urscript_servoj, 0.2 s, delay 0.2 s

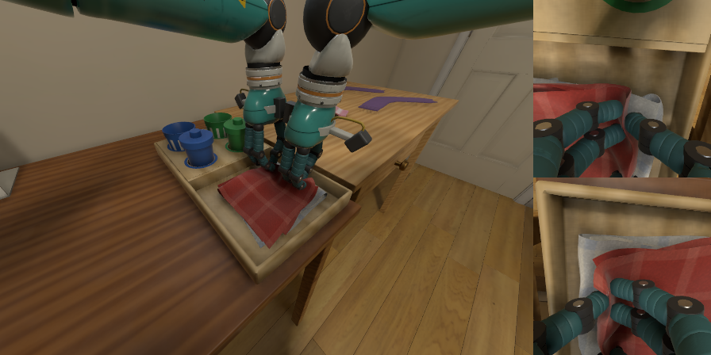R joints 77 51 -74 107 72 -76 -56, 445 -118 45, 7 6 -100, -63 78 1, 0, tips 0 -19 144, 12 -2 144, -12 -4 145. L joints 91 10 -74 50 -97 81 -1, 516 -78 45, -7 -5 -100, 52 -85 0, 0, tips 0 10 145, 12 -8 145, -12 -4 147. Torso joints 462. Base. Head -10 38. Camera 192 -15 261, 77 -14 -62, -17 -98 0
servoj([1.3433, 0.8887, -1.2934, 1.8649, 1.2520, -1.3292, -0.9737]) # right
rq_move(255) # right
set_thumb([0.000, -0.019, 0.144]) # right
set_index([0.012, -0.002, 0.144]) # right
set_middle([-0.012, -0.004, 0.145]) # right
servoj([1.5908, 0.1744, -1.2949, 0.8721, -1.6867, 1.4097, -0.0148]) # left
rq_move(255) # left
set_thumb([0.000, 0.010, 0.145]) # left
set_index([0.012, -0.008, 0.145]) # left
set_middle([-0.012, -0.004, 0.147]) # left
set_torso([0.462])
set_base([0.000, 0.000, 0.0000])
set_head([-0.1750, 0.6649])

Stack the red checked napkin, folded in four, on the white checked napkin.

rq_move(223) # right
set_thumb([0.000, -0.019, 0.146]) # right
set_index([0.012, 0.017, 0.147]) # right
set_middle([-0.012, 0.016, 0.147]) # right
rq_move(223) # left
set_thumb([0.000, 0.018, 0.145]) # left
set_index([0.012, -0.017, 0.147]) # left
set_middle([-0.012, -0.017, 0.147]) # left
set_base([0.000, 0.000, 0.0001])
